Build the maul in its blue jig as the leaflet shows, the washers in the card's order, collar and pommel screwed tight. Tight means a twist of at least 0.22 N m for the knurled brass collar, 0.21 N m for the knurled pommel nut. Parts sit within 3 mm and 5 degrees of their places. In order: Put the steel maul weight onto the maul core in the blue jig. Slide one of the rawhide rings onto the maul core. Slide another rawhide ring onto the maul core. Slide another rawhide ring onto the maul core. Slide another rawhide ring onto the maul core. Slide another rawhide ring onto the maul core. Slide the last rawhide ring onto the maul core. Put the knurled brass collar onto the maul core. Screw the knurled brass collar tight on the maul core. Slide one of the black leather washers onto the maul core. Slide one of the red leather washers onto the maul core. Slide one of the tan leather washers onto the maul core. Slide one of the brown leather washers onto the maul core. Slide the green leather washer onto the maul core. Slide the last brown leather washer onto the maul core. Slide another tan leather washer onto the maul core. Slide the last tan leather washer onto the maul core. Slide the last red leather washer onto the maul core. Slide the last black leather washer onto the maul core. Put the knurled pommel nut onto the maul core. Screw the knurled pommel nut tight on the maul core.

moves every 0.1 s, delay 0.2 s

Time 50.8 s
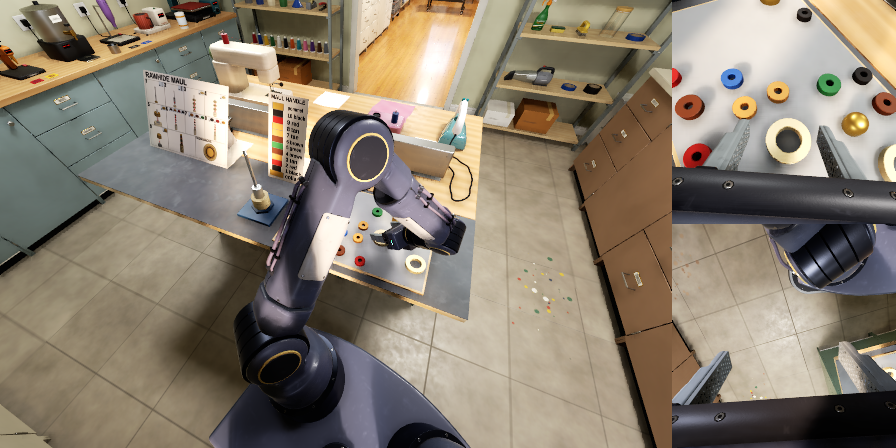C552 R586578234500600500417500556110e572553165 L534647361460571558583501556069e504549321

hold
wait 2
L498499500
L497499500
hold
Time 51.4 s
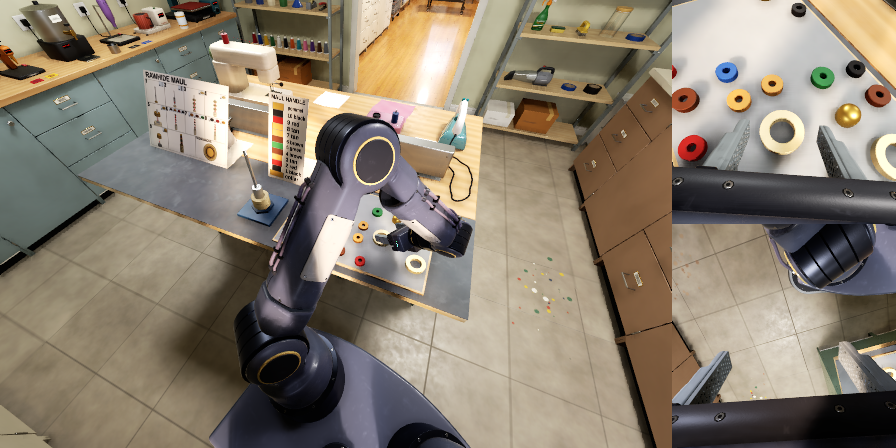C552 R586578234500600500417500556110e572553165 L536647361460571559583500556069e505550320

hold
hold
L497506503
L494512507
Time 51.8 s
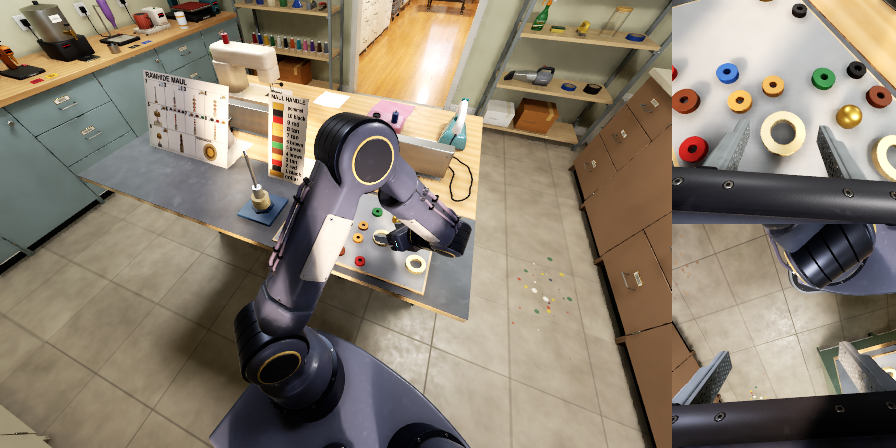C552 R586578234500600500417500556110e572553165 L535647361460571559583500556069e504549320

L492517509
L493518508501501500495
L495518505
L497516502500500500500
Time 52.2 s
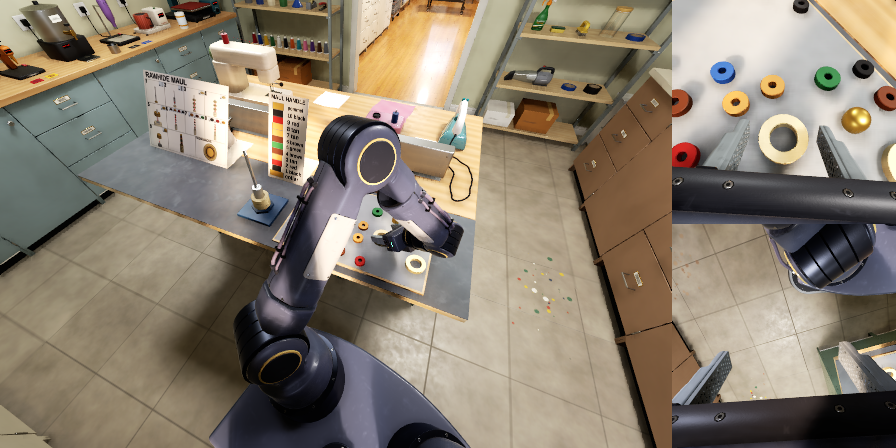C552 R586578234500600500417500556110e572553165 L533653364460571559583500556069e506551322

L499509500500500499505
hold
L499499499500500500500
L499499500500500500460
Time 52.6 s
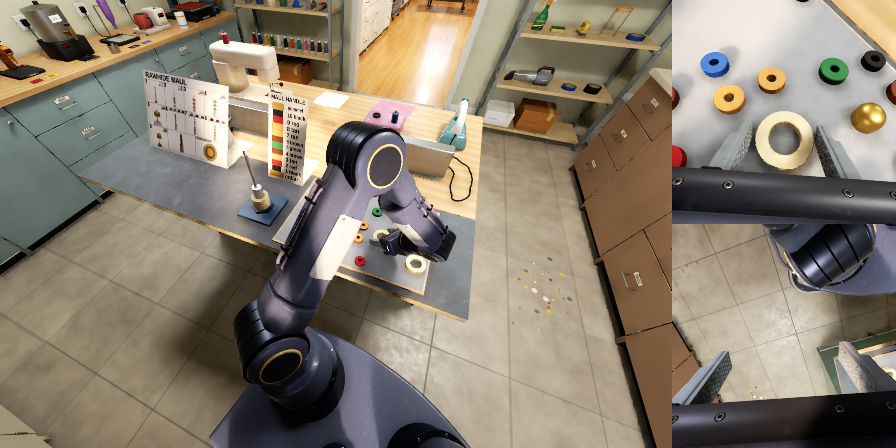C552 R586578234500600500417500556110e572553165 L533658365461570559583500555064e508555324

L499499500500500500460
L499499499500500500460
L499499499
L499499499500500500490
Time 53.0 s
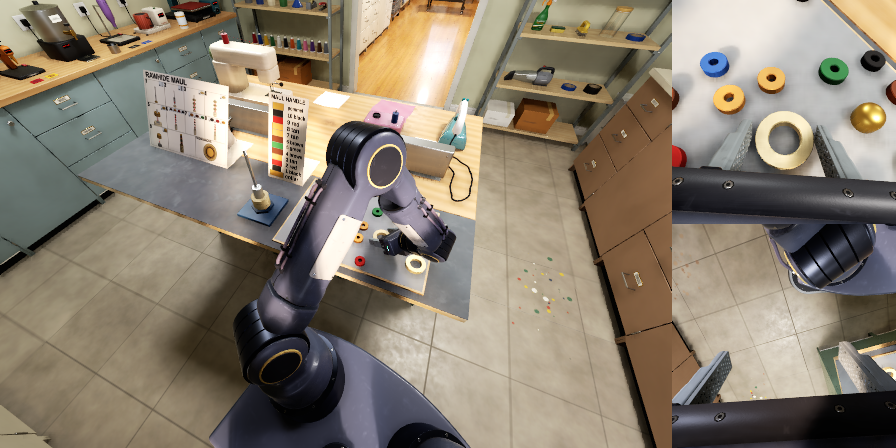C552 R586578234500600500417500556110e572553165 L533658365461570559583500555059e509555324

L499499500500500500490
L499499500500500500490
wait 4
L498488500
L494476501500499500500
L481468505500498499500
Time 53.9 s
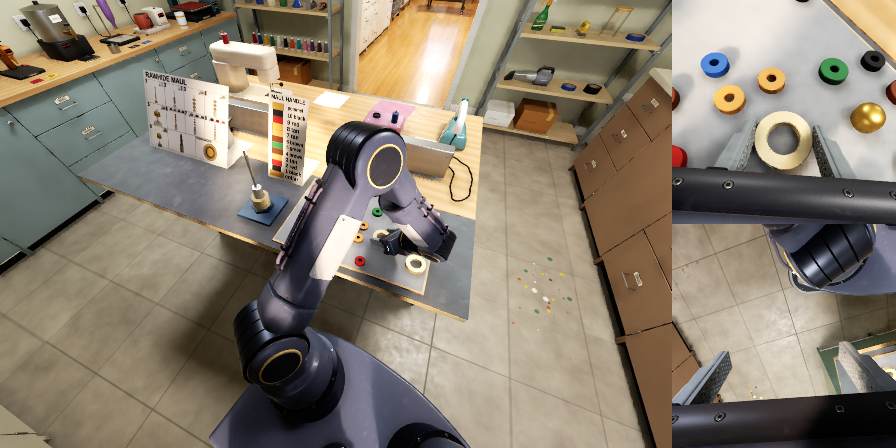C552 R586578234500600500417500556110e572553165 L533658365461570559583500555057e509554324

L466467510500496500500
L456469514500495500500
L455472515500494500500
L453472516500494500500
